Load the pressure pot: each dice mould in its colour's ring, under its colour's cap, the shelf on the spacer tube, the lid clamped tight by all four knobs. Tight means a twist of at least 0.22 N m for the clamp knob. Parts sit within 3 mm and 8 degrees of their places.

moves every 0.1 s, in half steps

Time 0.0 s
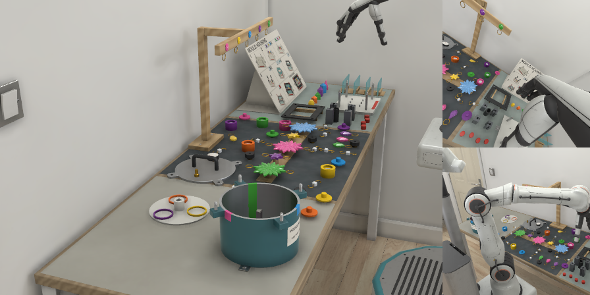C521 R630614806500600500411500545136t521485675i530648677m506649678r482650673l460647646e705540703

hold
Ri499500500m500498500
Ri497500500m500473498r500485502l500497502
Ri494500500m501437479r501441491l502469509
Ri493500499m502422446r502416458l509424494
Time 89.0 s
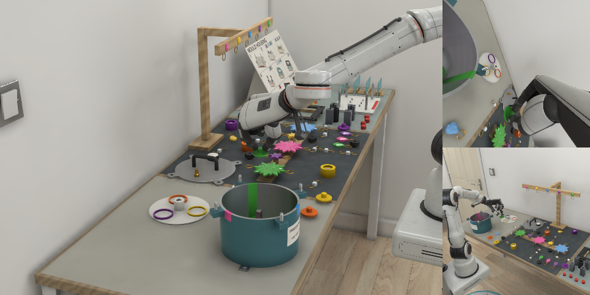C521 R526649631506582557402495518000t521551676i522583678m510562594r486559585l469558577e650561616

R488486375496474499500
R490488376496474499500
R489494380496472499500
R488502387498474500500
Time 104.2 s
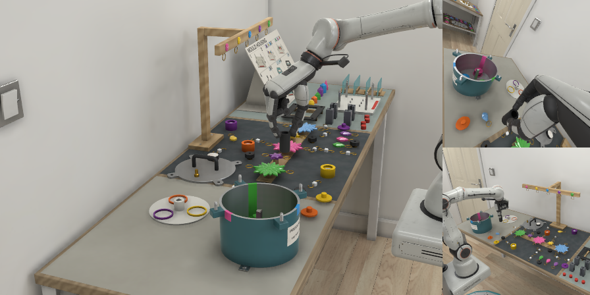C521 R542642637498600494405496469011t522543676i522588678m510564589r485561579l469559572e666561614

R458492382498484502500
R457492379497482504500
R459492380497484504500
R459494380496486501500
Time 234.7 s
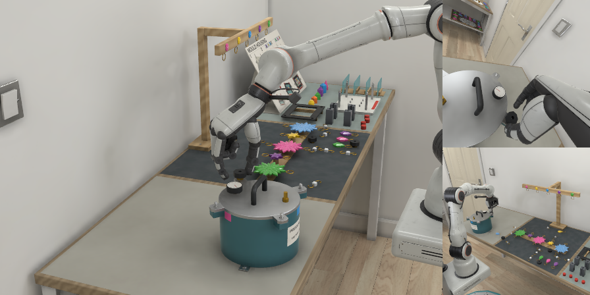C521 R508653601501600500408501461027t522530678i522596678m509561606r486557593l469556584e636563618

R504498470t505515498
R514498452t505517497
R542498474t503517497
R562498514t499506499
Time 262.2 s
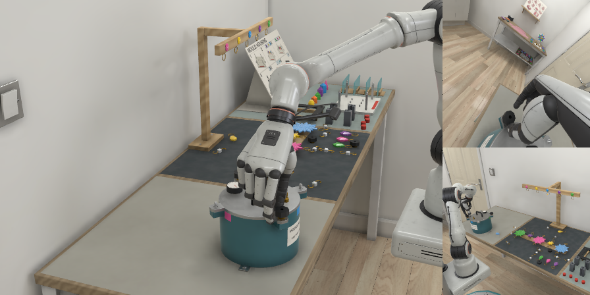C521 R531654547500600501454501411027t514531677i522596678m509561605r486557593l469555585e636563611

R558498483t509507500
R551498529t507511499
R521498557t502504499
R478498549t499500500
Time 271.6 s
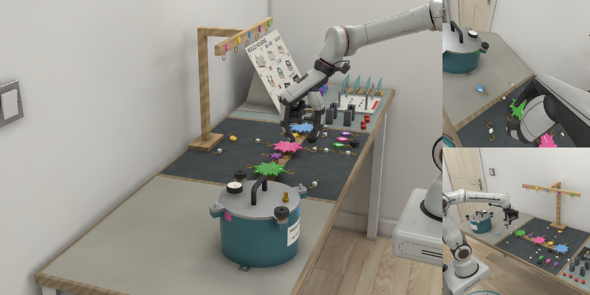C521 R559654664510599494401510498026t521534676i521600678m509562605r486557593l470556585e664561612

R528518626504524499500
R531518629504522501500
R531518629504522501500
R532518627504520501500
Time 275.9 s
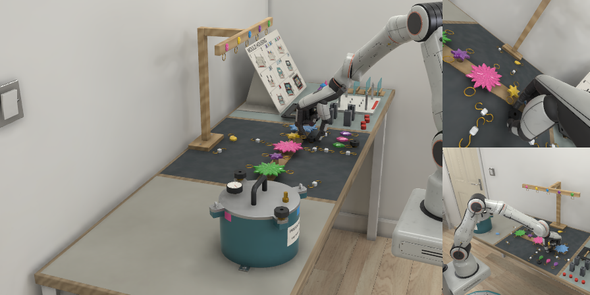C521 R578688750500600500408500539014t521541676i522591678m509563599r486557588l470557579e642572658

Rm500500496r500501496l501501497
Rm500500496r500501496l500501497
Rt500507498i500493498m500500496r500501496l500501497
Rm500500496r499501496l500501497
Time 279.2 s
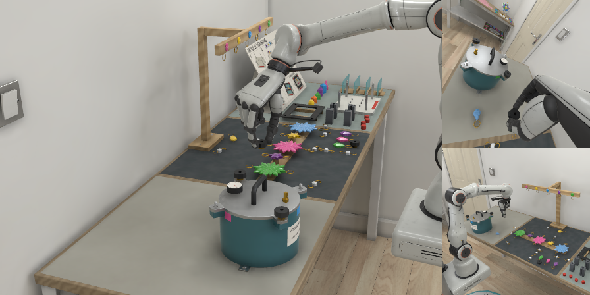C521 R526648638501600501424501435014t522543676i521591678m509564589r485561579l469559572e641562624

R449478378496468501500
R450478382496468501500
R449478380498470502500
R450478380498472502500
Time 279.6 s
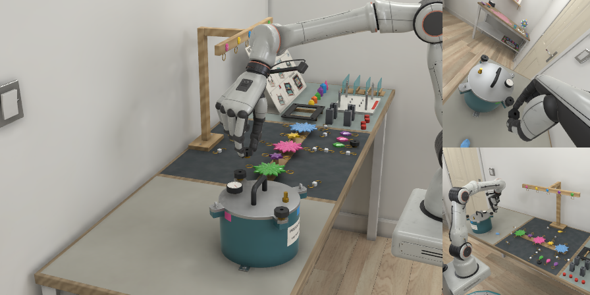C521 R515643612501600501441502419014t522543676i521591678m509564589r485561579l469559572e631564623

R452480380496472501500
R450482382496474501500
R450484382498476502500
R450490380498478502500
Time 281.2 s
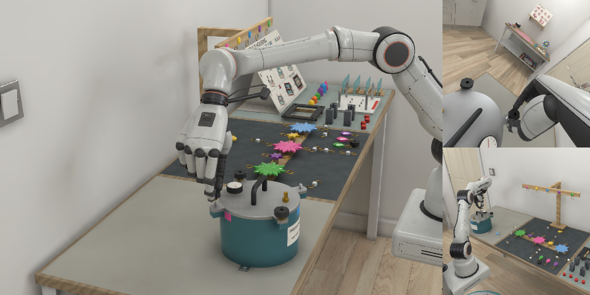C521 R496648564500600500470500405015t521542676i522591678m509564589r485561579l469559572e603579611

hold
R504498501
R505498503
hold
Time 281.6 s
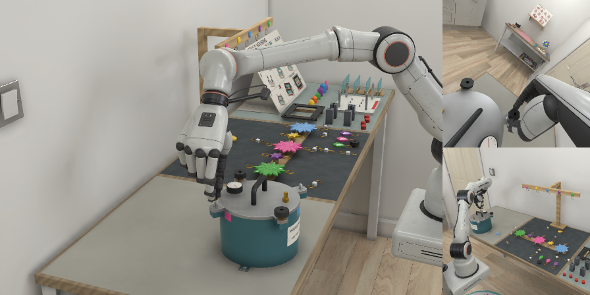C521 R496648564500600500470500405015t521542676i521592678m509564589r485561579l469559572e603579611

hold
hold
R506502501
R510504502
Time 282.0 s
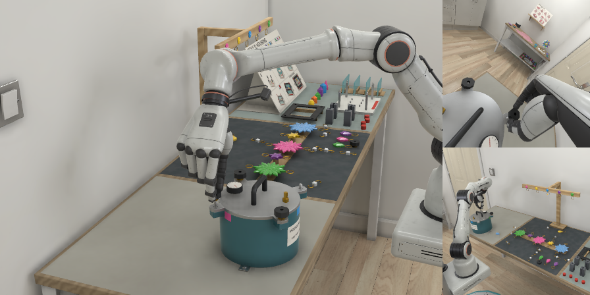C521 R496649564500600500470500405015t521542676i521592678m509564589r485561579l469559572e603579611

R508506502498500500500
R504506503
R504508503
R504508501
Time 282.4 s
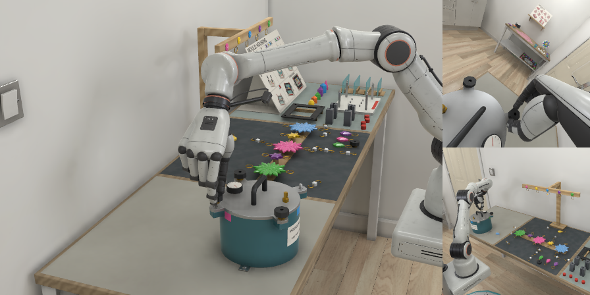C521 R497651565501600499470499405015t521542676i521592678m509564589r485561579l469559572e604578611

R502506500
R502506500500504500500
R502502500500530500500
R502498498500560500500t501508498i501492498
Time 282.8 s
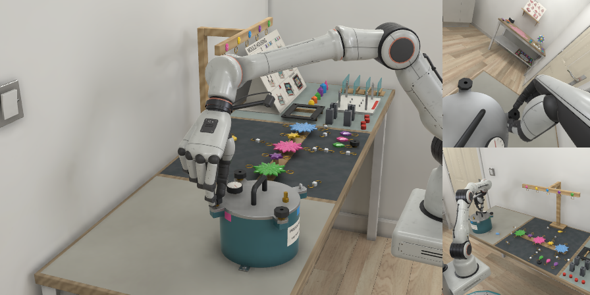C521 R497652565501600499456500410015t521542676i521592678m509564589r485561579l469559572e606577611

R502498498500570502500t502511498i502489498
R502498498500562502500t503513497i502487497
R502498498502556502500t503515496i502486496
R502498498502554502500t503517495i502484495
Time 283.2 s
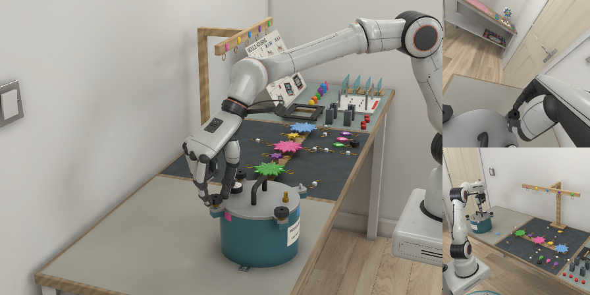C521 R497653564501600499420500440014t521542676i522591678m509564589r485561579l469559572e618570610

R502498498502552502500i502483495
R500498498502550502500t503517495
R500498498502548502500
R500496498502548500500
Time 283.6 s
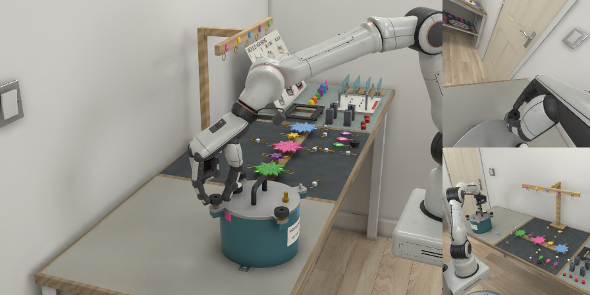C521 R496653564501600498405500469014t521542676i522590678m509564589r485561579l469559572e623567608

R500496498502544500500
R500496498502532502500
R500496498502520502500
hold
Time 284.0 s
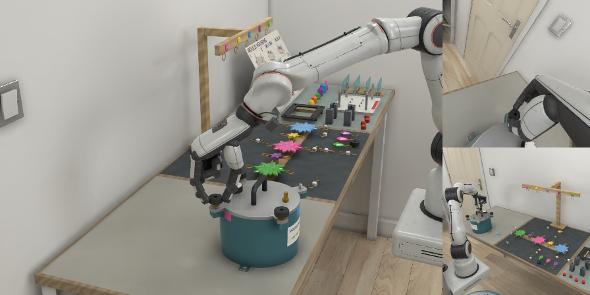C521 R496653564500600499400500495014t520542676i522590678m509564589r485561579l469559572e624567606

hold
R507496504502500500500t503515496i502487496
R516498513t502506499i501494499
R526498536t499499500i500499500l500500501
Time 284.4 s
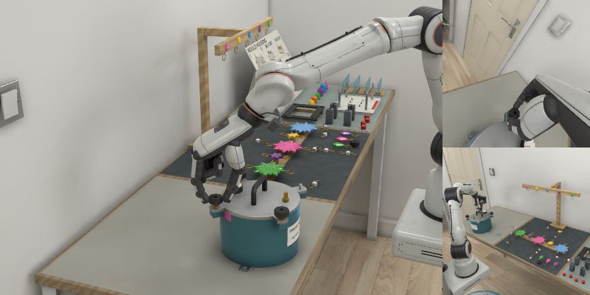C521 R497652565499600499400499494013t523545675i521595679m509564589r485561579l469559572e626567606

R524498554500502498500t498496500i500498499l500500501
R488500540t498493501i501496499l501500500
R447500510t499495500i500499499l501500500
R456502475t500497500i500503500m500499506r500498505l501498503
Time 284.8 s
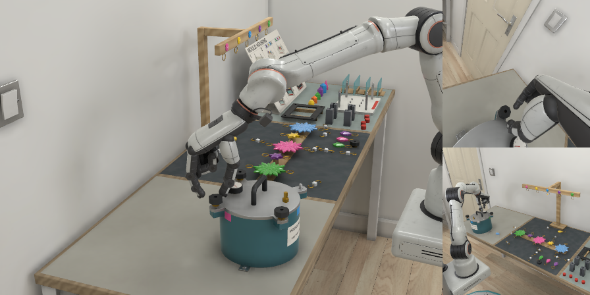C521 R492653571501600499400501496018t520539676i521593678m509564589r485561579l469559572e624567608

R490500449t501498500l500499505
R505494436t503499501m500496507l500499504
R505496432t510503501m500497506r500499503
R533496456t512510500m500498505r500500503l501500502
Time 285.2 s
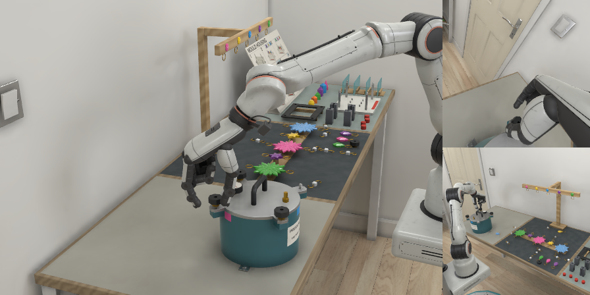C521 R493653560501600500400501495025t519531677i522595678m510560597r485559585l468558577e620570603

R563496492t506509499r500500503l501500502
R549494532t500502500m499501503r500500503l501500502
R513498556t498499500m499500503r500500503l500500502
R499502567i499500500r500500503l500500502
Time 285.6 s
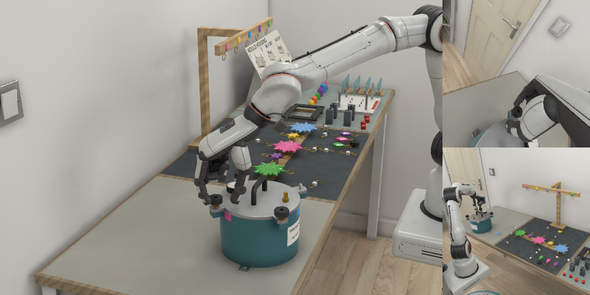C521 R500652564499600499400499495023t522538677i522604679m509560602r485558589l469558580e628566606

R502502572m500501503r500500503l500500502
R475502544i500490499r500500503l501500502
R441498509i500493499r500499502l501499502
R454502473i500498500m500501502r500499502
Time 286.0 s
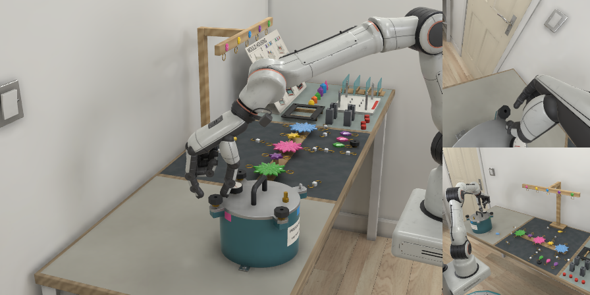C521 R492653571501600499400501495020t522537676i521595678m509561604r486558592l469557582e623567608

R490500449m500501502
R505494436i500501500l501499501
R505496434r500500501
R533498458t508511499l501499501
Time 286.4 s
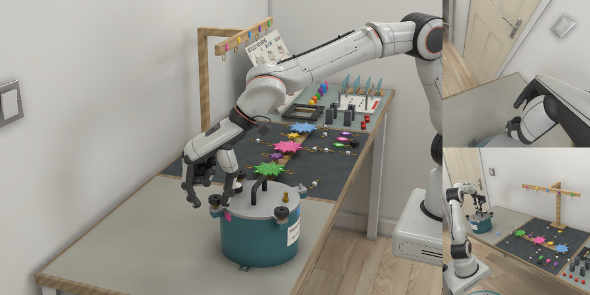C521 R493653558501600500400501495023t521534677i521596678m509562605r486557594l470556584e620570603

R562498494t504508499l500499501
R549494530t501502500
R514496554t499499500
R499500567
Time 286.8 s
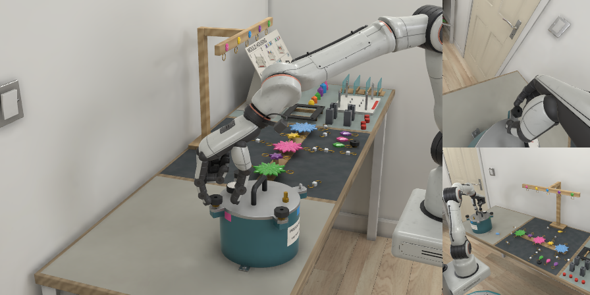C521 R500652564499600500400499495024t522538676i522604679m509562605r486557594l469555584e628566606

R500502571i499493499
R475502542i500489499
R442498507
R456500473i500499500
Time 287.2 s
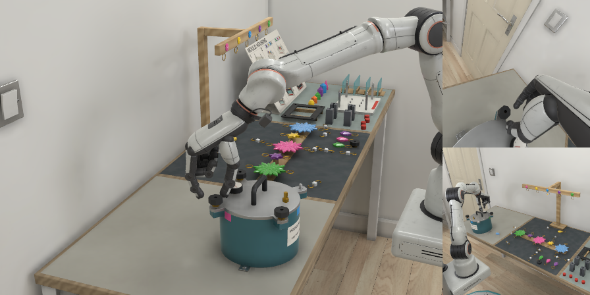C521 R492653571501600499400501495020t522537676i522594678m509562605r486557594l469555584e623567608

R492500449i500501500
R505496436
R505496434t507504500
R531498457t509510500
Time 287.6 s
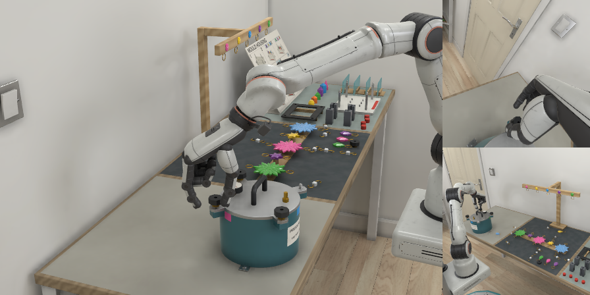C521 R493653558501600500400501495023t521534677i522596678m509562606r486557594l469555584e620570603

R564498488t504508499
R554496505t500502500
R522496504t498499500
hold
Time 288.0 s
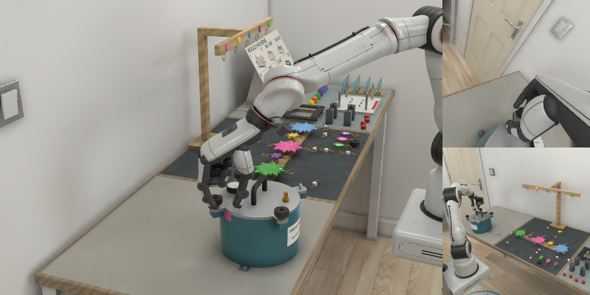C521 R501653558500600500400500496019t522538677i522596678m509562606r486557594l469555584e627566605

hold
hold
hold
R498498528
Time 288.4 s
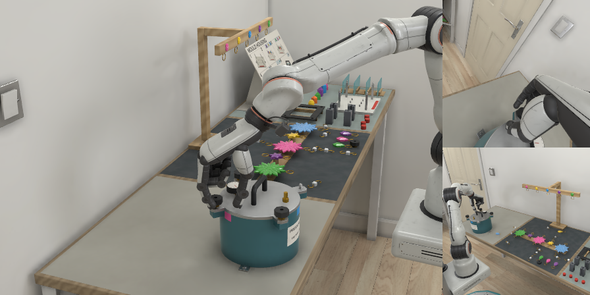C521 R501653558500600500400500495020t521537677i522596678m509562606r486557594l469555584e627566605

R493498554
R498498569
R502500572i498494499
R475500544i499490498
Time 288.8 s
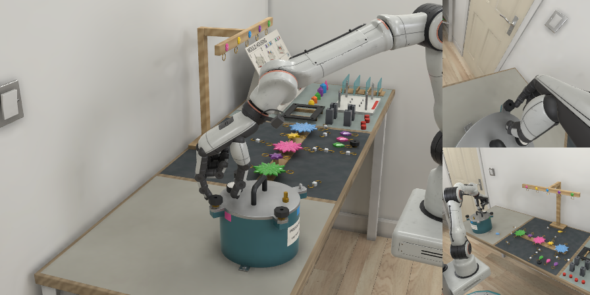C521 R499653572500600499400500495022t521537677i521598678m509562605r486557594l469555584e629565609

R442498507i500494499
R455500471i500499500
R490498447
R505496436
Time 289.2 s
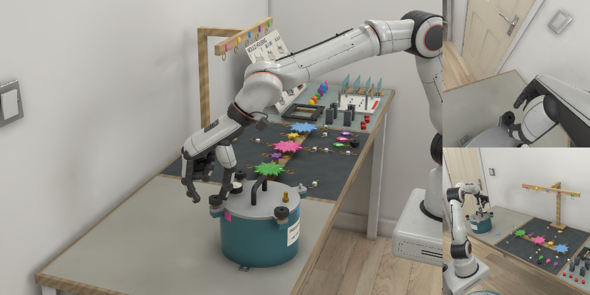C521 R492653565501600500400501495027t514530677i521596678m509562605r486557594l469555584e621569606

R505496434t507505500
R533498458t510511499
R564496494t506509499
R551494531t501502500
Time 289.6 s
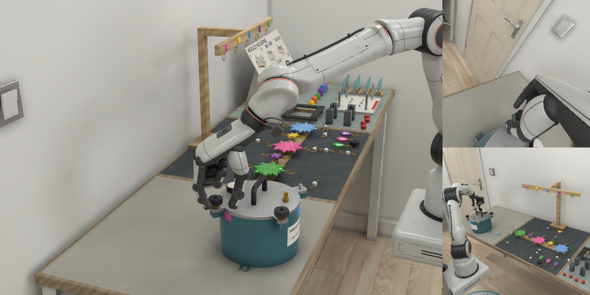C521 R500653559500600500400500496019t524538676i521596678m509562605r486557594l469555584e625567604

R512496553t498499500
R499502567
R502502572
R475502542i500490498
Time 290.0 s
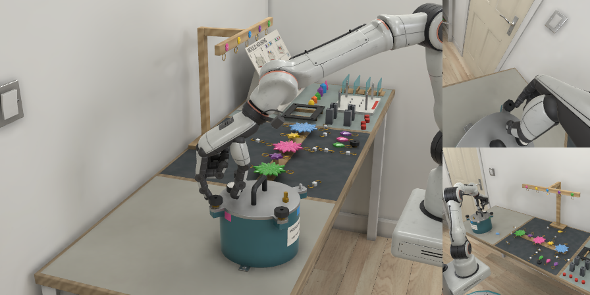C521 R500653570500600499400500495022t522537677i521600679m509562605r486557594l469555584e629565609

R442498507i500494499
R454500473i500499500
R492498449
R505496436i500501500
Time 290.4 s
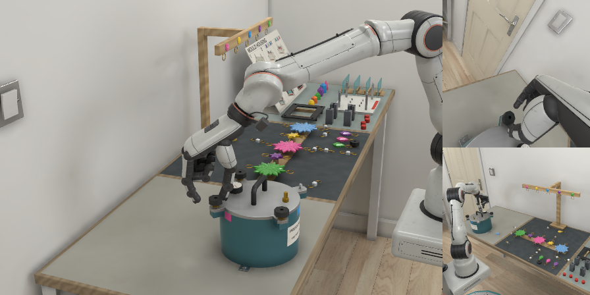C521 R492653565501600500400501495027t514530677i521596678m509562605r486557594l469555584e621569606

R505496434t507504500
R533498458t509511499
R562496494t505508499
R549494530t501502500
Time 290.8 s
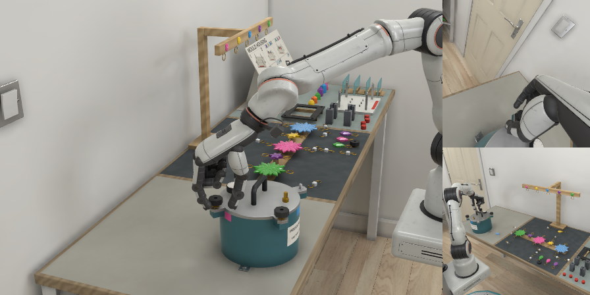C521 R500653559500600500400500496019t523538676i522596678m509562605r486557594l469555584e625567604

R514496554t499499500
R501502566
R502502570i499493499
R475502546t499499500i500489499
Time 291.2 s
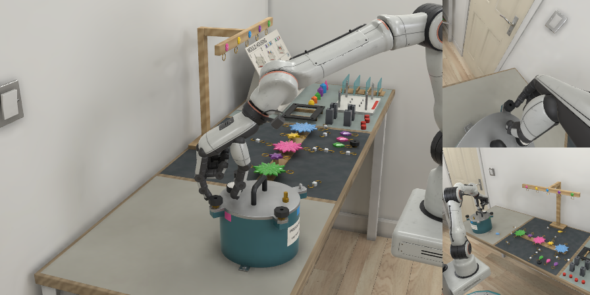C521 R499653571500600499400500495021t522537676i521598678m509562605r486557594l469555584e629565609

R441500509
R454502473i500499500
R492498447i500501500
R505494436
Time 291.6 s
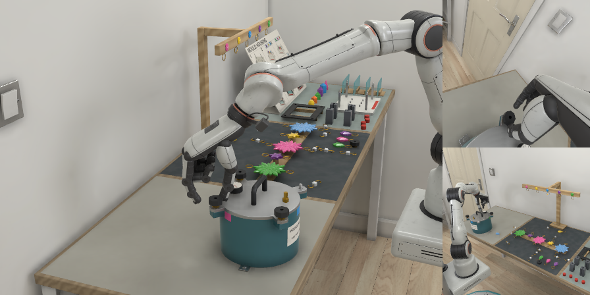C521 R493654565501600500400501495027t515530677i522595678m509562605r486557594l469555584e621569606

R505496434t507505500
R531496459t508511499
R564496488t504508499
R555494503t500501500
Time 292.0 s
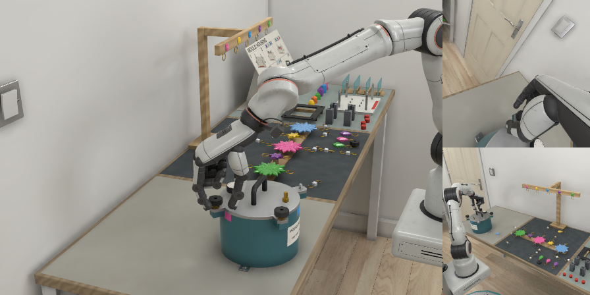C521 R501653558500600500400500496019t523538676i522595678m509562606r486557594l469555584e625567604

hold
hold
Rt499499500
R502498502
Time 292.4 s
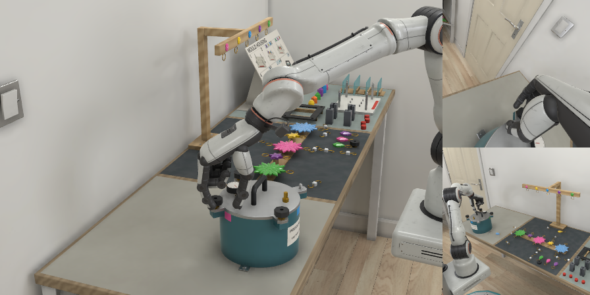C521 R501653558500600500400500496020t522537677i522595678m509562606r486557594l469555584e627566605

hold
hold
R502498502
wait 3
R498498528
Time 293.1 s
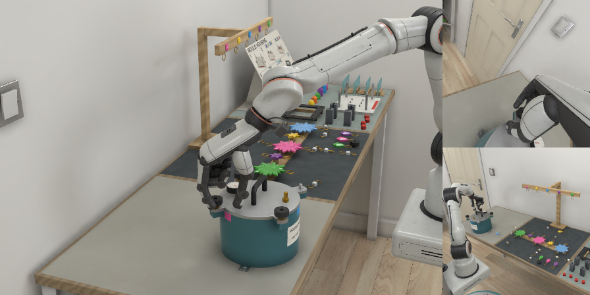C521 R501653559500600500400500495020t522537676i522595678m509562606r486557594l469555584e627566605

R495498556
R498498569
R502502572i498493499
R473500542i499489498
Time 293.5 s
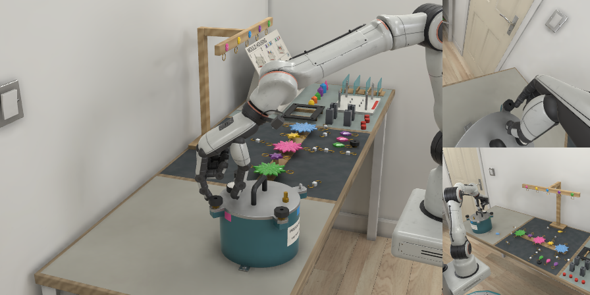C521 R499654572500600499400500495021t521537676i521597678m509562605r486557594l469555584e629565609

R442498507
R454500473i500499500
R492498449
R505494436i500501500
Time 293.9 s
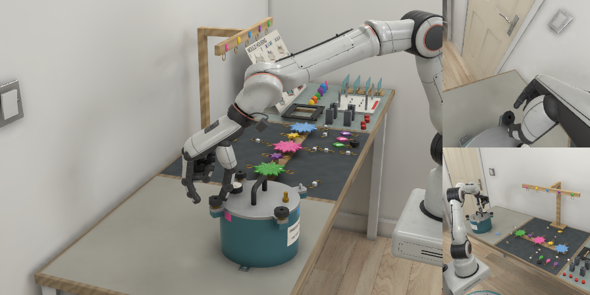C521 R492654567501600500400501495024t515533677i521596678m509562605r486557594l469555584e621569606

R505496434t507504500
R531498457t509510499
R562498494t505509499
R551494531t500502500
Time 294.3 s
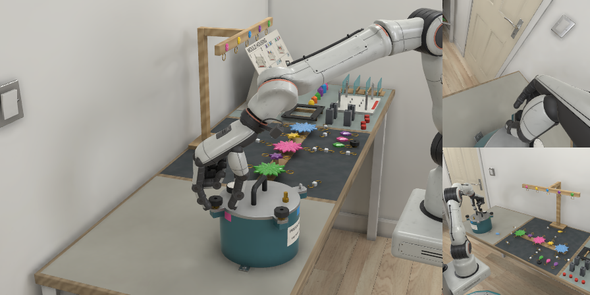C521 R500654559500600500400500496019t523538676i521596678m509562605r486557594l469555584e625567604

R516496554t499499500
R499500567t498498500
R500502569i499492499
R473500542i500489499
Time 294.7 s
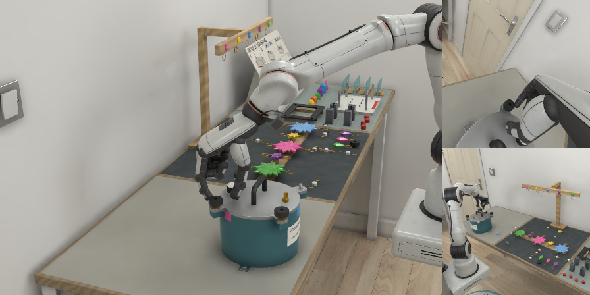C521 R500654571500600499400500495022t522537676i521599678m509562605r486557594l469555584e629565609

R442498507
R454500473i500499500
R490500449i500501500
R505496436
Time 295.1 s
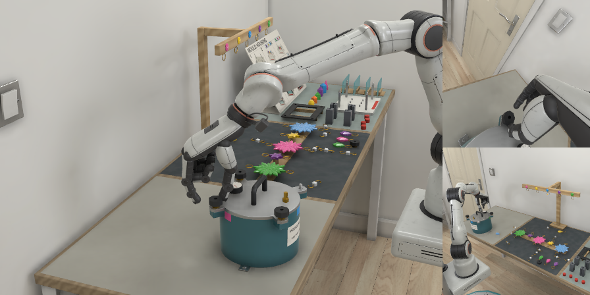C521 R492654566501600500400501495027t514531677i521595678m509562605r486557594l469555584e621569606

R505496434t507504500i500501500
R533498456t509510500
R563498492t506510499
R549494530t501502500
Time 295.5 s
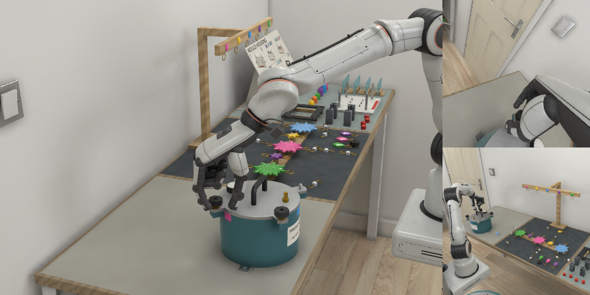C521 R500654559500600500400500496019t524539676i522596678m509562606r486557594l469555584e625567604

R510496551t499499500
R482500539
R475500524500498498500t498499500i498494499
R484500509500480498500i499494499
